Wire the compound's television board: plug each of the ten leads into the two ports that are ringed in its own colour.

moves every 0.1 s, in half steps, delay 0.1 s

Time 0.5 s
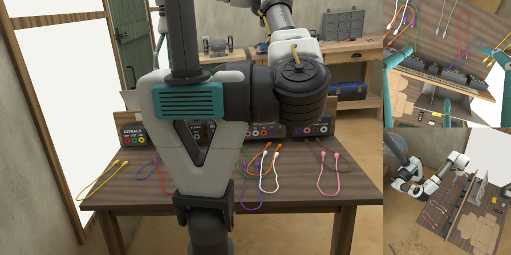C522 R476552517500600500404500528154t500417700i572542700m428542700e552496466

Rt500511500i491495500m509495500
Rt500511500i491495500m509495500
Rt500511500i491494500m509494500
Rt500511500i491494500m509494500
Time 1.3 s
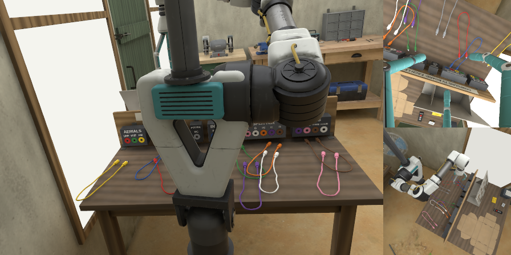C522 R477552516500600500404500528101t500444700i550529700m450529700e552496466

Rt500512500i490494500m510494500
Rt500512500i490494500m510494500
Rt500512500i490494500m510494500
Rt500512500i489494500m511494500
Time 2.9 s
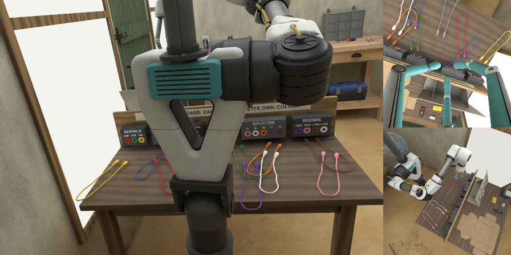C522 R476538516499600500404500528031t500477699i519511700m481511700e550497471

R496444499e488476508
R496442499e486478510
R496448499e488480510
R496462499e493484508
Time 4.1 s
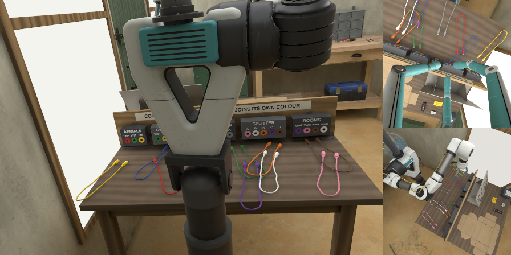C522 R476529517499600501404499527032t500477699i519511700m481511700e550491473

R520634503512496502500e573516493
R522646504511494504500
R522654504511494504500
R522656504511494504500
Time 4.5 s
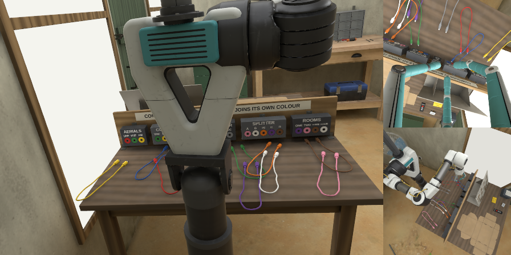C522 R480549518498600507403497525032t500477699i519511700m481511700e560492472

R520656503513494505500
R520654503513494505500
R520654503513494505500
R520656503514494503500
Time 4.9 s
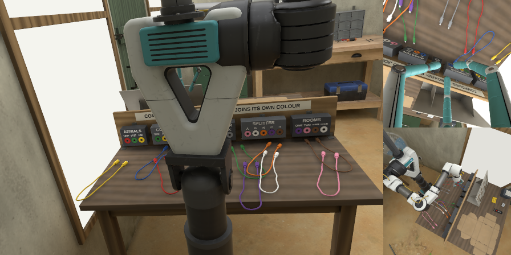C522 R483573520496599514403493522032t500477699i519511700m481511700e569506472

R520656503514494503500
R520652503514494503500
R518638503511496504500
R516620502509496503500
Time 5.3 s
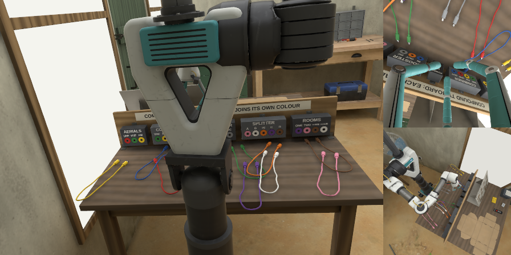C522 R487600521493598521402489518032t500477699i519511700m481511700e576525469

R510594502508496503500
R508568501506498502500
R503542499
R500520500
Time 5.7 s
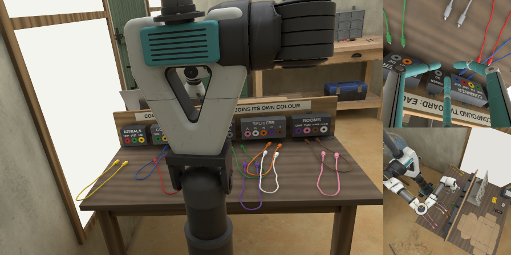C522 R489612522491597524402487516032t500477699i519511700m481511700e578531467

hold
R498500499
hold
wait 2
B500501500
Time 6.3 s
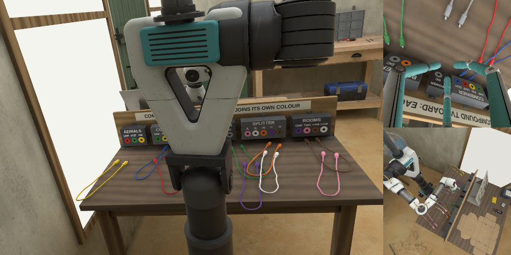C522 R489614522491597524402487516032t500477699i519511700m481511700e578533467

B499508500
B497521500
R492498499501500498500 B495537500
B494550500
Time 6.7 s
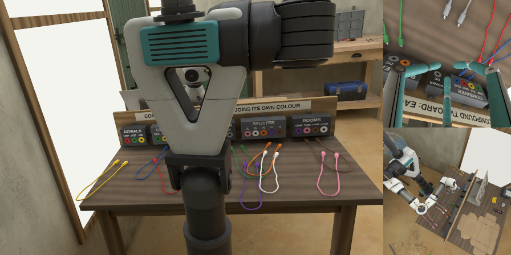C522 R487613522490597524402486516032t500477699i519511700m481511700e574533467

B493558500
R486500503501500498500 B492560501
B492556501
B494547500
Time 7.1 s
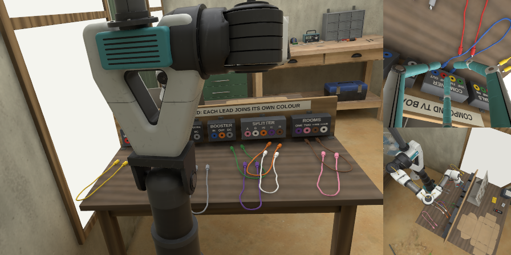C522 R461614526492597524402488516032t500477699i519511700m481511700e549533472

B496535500
B497521500
hold
hold
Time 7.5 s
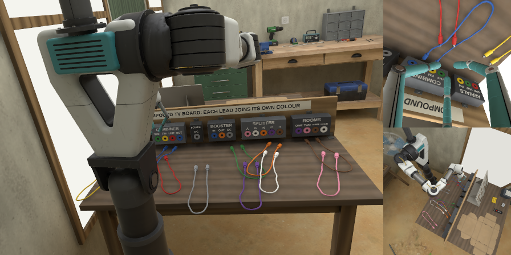C522 R444614529492597524402488516032t500477699i519511700m481511700e536533473

hold
hold
R492500499
hold
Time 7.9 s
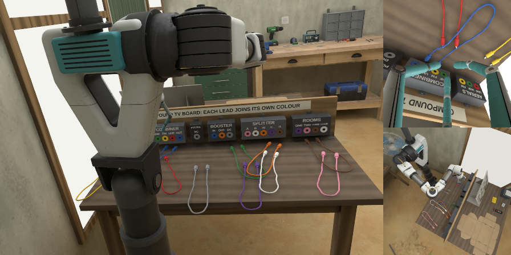C522 R447613528491596525402487516032t500477699i519511700m481511700e536533473

hold
hold
hold
hold
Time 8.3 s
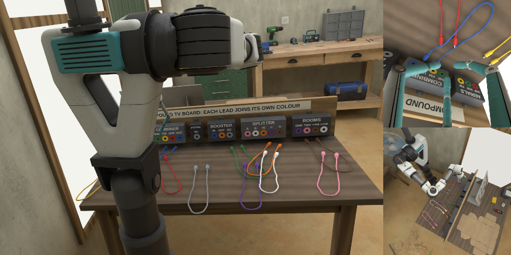C522 R445614529491597525402487516032t500477699i519511700m481511700e535533473

R498504499504506500500t500501500i499499500m501499500 B500500500
R497512503506514500500t500505500i495497500m505497500
R495526507513526500500
R495534513517534500500t500505500i495497500m505497500
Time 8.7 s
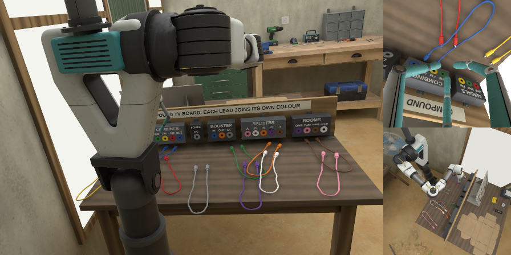C522 R446614529492596526403487518028t500479699i518510700m482510700e535534473

R496542518522542499500t500504499i494496498m506496498
R495542519524546498500t500518493i478487490m522487490
R495544524526548499500t500503499i495497498m505497498
R495540526526548499500t500511496i486492494m514492494
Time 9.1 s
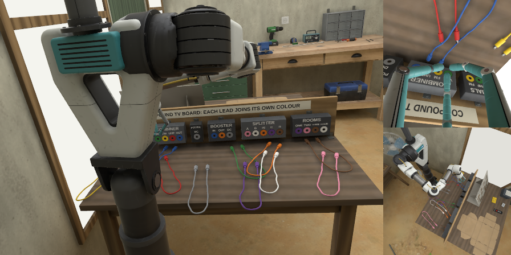C522 R446620532498593536408485536004t500489697i506504697m493504697e531541473

R496540528525548501500t500494504i508506504m492506504
R495538530525546501500t500494503
R495534530523542500500
R497530526522538499500i503502501m497502501e449534498
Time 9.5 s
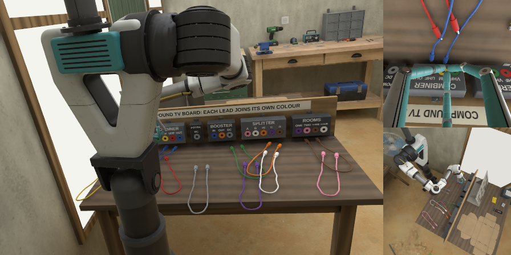C522 R446627538511587548422478558013t500487699i511506699m489506699e522551472

R496522522517530500500
R496514516513522499500
R497508508
R497504503504506500500
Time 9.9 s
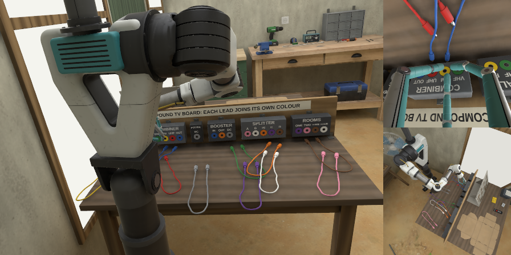C522 R447630542518583553431472567016t500486700i512507700m488507700e517554472

hold
hold
R498498499
hold
R499500497
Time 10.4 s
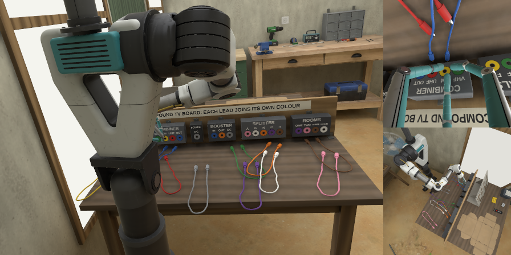C522 R447631542520582554433471568016t500486700i512507700m488507700e516554472

R498518499
R498540499
R497566501
R497580501
R498576499e481532487
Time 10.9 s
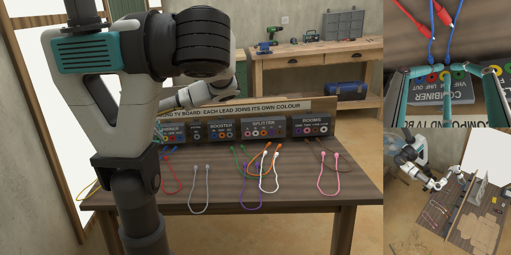C522 R447637543520582554433471568016t500486700i512507700m488507700e514559470

R498562499t500503500i498498500m502498500
R498538499t500505500i496497500m504497500
R498522499t500505500i496497500m504497500
Rt500505500i495498500m505498500
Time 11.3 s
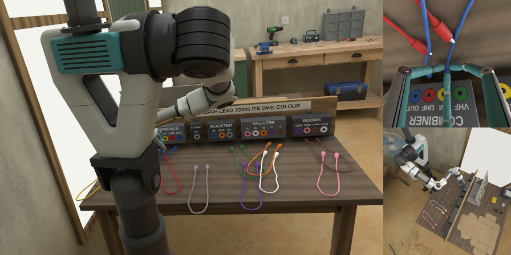C522 R447646543520582554433472568011t500488700i511506700m489506700e512561469

R496504499t500505500i495498500m505498500
R496502499t500505500i495498500m505498500
R491502495t500506500i495497500m505497500
R473500488t500506499i494496499m505497500
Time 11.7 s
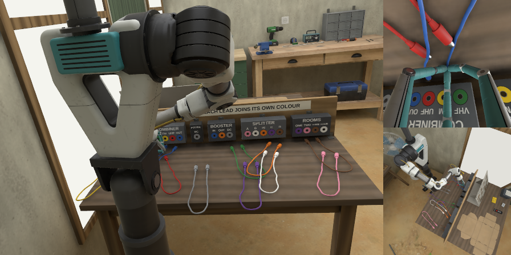C522 R447647543520582554433471568001t500494700i506504700m494504700e512562468

R451498477t500507499i494495499
R427498467i493495498m506496499
R413498459t500507498i493494497m507496497e434510499
R406498454t500512495i487491493m513492494
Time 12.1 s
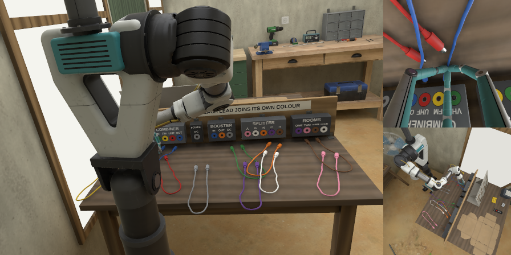C522 R441647540520582554433471568000t500495701i505505702m495504701e508563468

R406500454t500516493i481488490m518489491
R420500462i481488491
R438500471t500515494i482487491m516489492
R462498482t500507496i490492494m508493495
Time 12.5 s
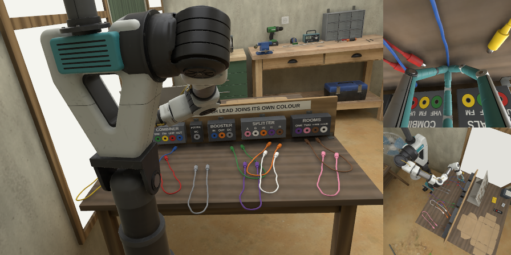C522 R426647533520582554433471568000t500496701i505505701m497504700e495565467

Rt500493498i504500497m494501498
R491496495t500483499i513506498m485507499
R496494499t500482500i515508500m485508500
R499490502496496500500t500485501i511506501
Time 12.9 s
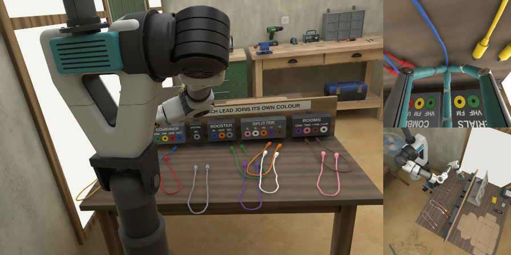C522 R423647532520582554433471568007t500489699i509505698m492505698e493566467

R505486504489492502500t500489501
R510478508480486503500i503501500
R514472514472480507500i501500500
R520472522467474507500t500503500e548456526
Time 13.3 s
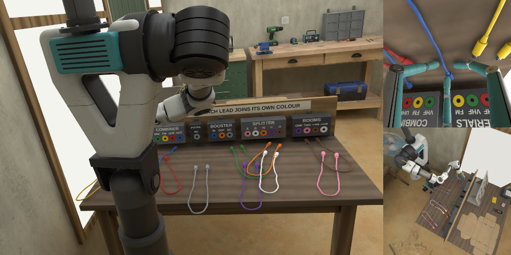C522 R424645532517585549430475567035t500473699i520512699m481511699e497563469

R524478528465472508500t500505500i499500500
R526486529467474509500
R523490525469476508500
R518492520476482506500
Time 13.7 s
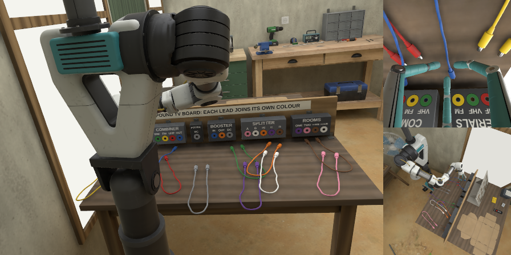C522 R426643535508593537423483561032t500477699i520512699m481511699e502558472

R512494515483486505500
hold
R503498503
hold
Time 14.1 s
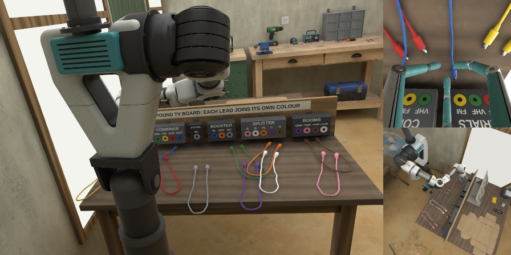C522 R428643537503596527418487556032t500477699i519512699m481511699e505555473

hold
hold
R502484488501502498500t500503500i498499500m502499500
R510470480503506499500t500505500i496497500m504498500
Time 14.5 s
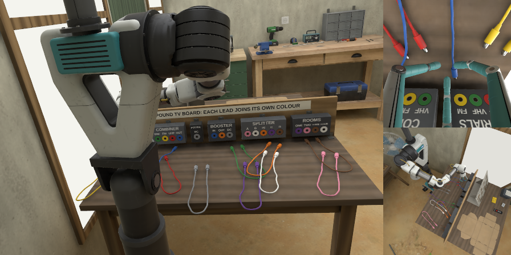C522 R429643537502596526418487555032t500478699i519512699m481511699e505555473

R530466483510516495500t500505500
R553472490519526494500t500505500i496498500m504498500
R571480499524536492500i496498500m504498500e546504491
R580486502529540491500t500504499i495497499m505497499
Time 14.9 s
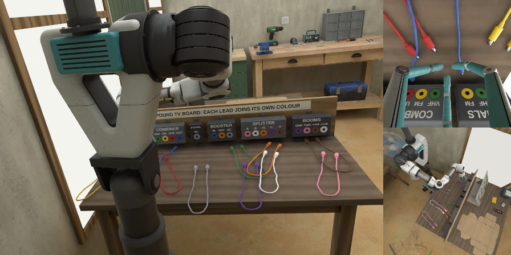C522 R436638536508594533424484563019t500485699i514508699m486508699e511555472

R583486505529542490500t500501500i499499500m501500500
R583488505529540490500t500503499i498498499m502499499
R577490505528538489500t500499501i501501501m499500501
R566490505524534492500
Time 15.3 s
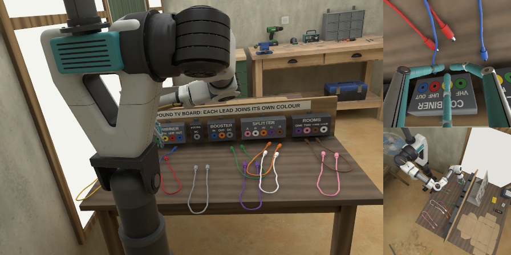C522 R448636537519588543437478574013t500487699i511506699m488507699e516556471

R550492504520526492500i501501501
R535494504515518495500
R521496501
hold
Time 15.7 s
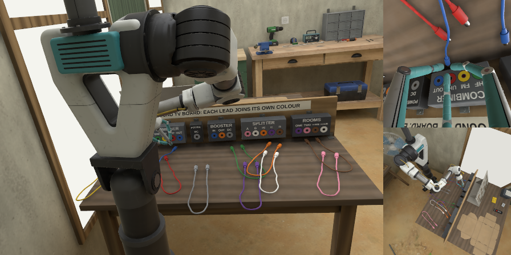C522 R457635539529583548447472580016t500486700i513507700m487507700e519559469

hold
hold
hold
R496514499e495500502
R496532499
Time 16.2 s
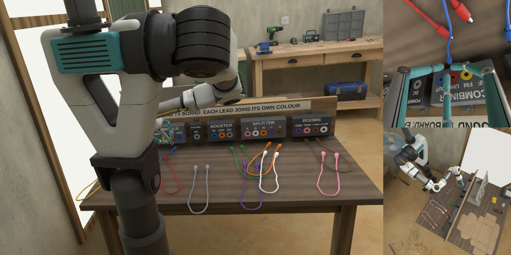C522 R458635539530582549447471580016t500486700i513507700m487507700e519559469

R496552499501498498500
R494562498501496498500
R494558498
R494546498t500504500i497498500m503499500
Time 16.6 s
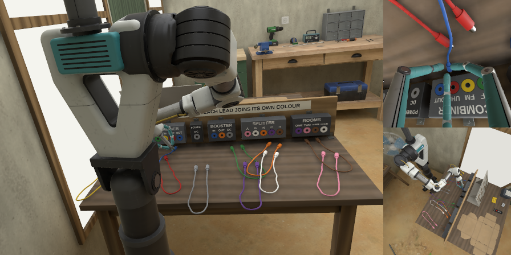C522 R458643539530582549446472579016t500486700i513507700m487507700e517562468

R496530499t500506500i495497500m505498500
Rt500506500m505498500
R498506499t500506500i495497500m505497500
R499504497t500506500i495497500m504497500
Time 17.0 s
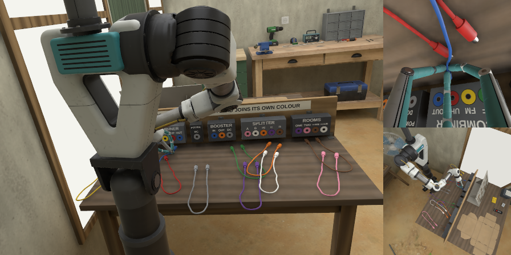C522 R457647539530582550446472579006t500491700i508505700m491505700e516564467

R497504497t500507500i495497500m505497500
R493504495t500508499i494496499m506497499
R484500486t500504499i497497499m505497500
R469498476m505497499e485502501
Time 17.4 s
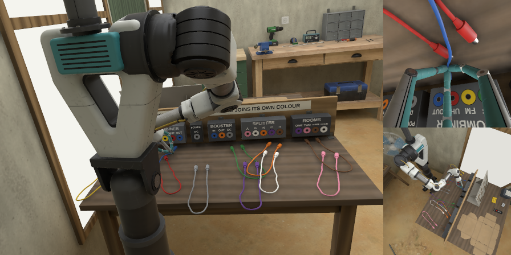C522 R457647538530582550446472579001t500495701i507506701m495504700e516564467

R453498461m506496499e475506499
R443500453t500506498i495495498m503497499e467510498
R446500455t500510496i490493495m509495496
R458500465t500512495i488491494m511493494
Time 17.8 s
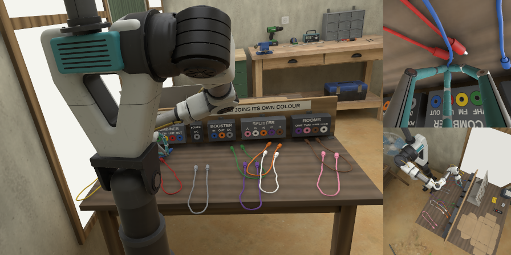C522 R451647533529582550446472579001t500494701i507505701m495503701e513565467

R472500477t500505497i494495496m505497496
R485498488t500492498i505501498m494503498
R494496493t500484499i512505499m486507500
Rt500483500i514506500m485508501
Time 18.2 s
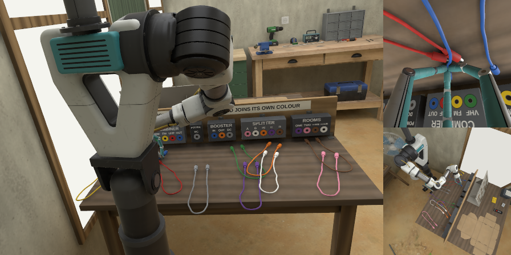C522 R446647530529582550446472579011t500488699i511506699m490506699e509566466

R500492500497494501500t500487501
R502490501493488502500t500490501i506503501m497502500
R505486504487478501500i505502501
R508480507482468504500
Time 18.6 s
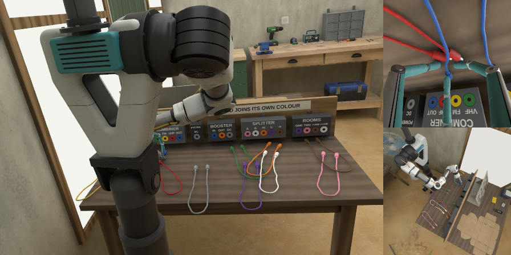C522 R447646530526583549442474577035t500474699i521512700m481511700e512565467

R510476512479462505500i499499500m502499500
R512478515477458504500t500506499i491495498m507496498e558452515
R513482518477456504500t500502500i498499500m499500500e555450514
R514488520476456506500t500502499i498499499m500500499
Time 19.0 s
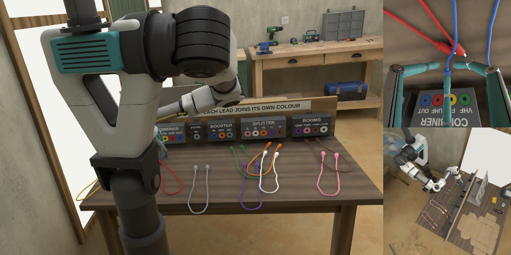C522 R448644532515589543427481566027t500477699i516509699m485509698e520558469

R517490523475456505500t500501500i503502500m496502501
R516492525476456506500i502501500
R515494523479460505500
R512494519482464504500
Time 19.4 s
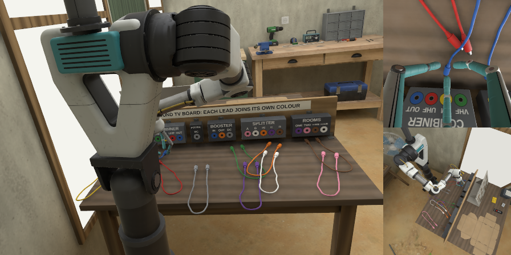C522 R450643535503594533414486549031t500478699i519511699m481511699e526552470

R510496514486474503500
R507496511489480502500
hold
hold
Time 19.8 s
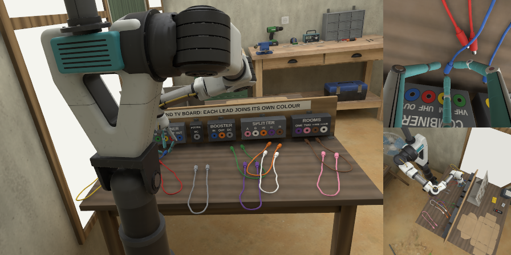C522 R451643536498596527409487540031t500478699i519511699m481511699e528549471

hold
hold
hold
R497498501500494500500
R495498502500486500500
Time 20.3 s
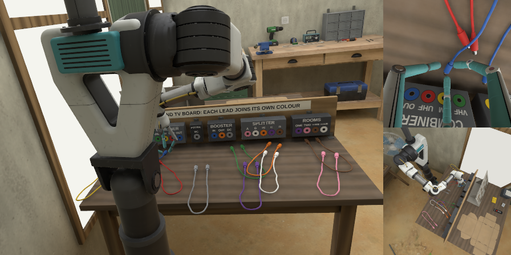C522 R451643536498597526408488538031t500478699i519511699m481511699e528549471

R492500504500474500500
R490500503500464500500
R490504503500460500500
R490510503499464502500e505488504
